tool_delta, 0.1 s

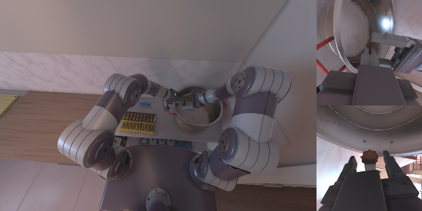R 172 597 418, -61 74 30, -3 35 -94, 69. L 149 592 419, 78 62 7, 61 -73 -29, 4. Base. Camera 1615, 0 84 55, 100 0 0

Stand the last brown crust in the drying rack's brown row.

R503502491496506494525 L497494479507497499496 B500500500
